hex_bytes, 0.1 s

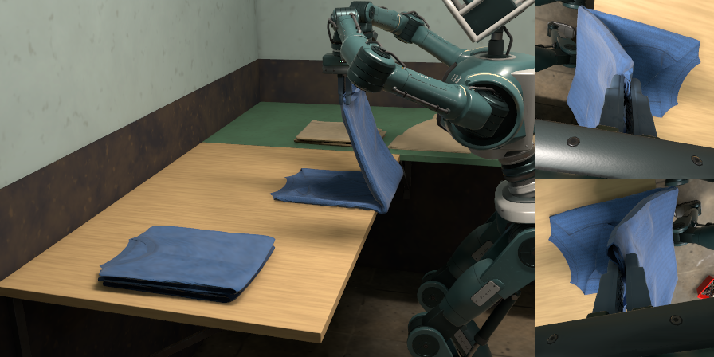R 260 392 1949, 0 100 0, 95 0 -30, 5. L 193 391 1747, 1 100 0, -95 1 30, 5. Base. Camera 1489, -1 33 94, 100 3 0

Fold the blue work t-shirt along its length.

80B7A68527D08027FDF0A80386A84F830805802FFF800800800
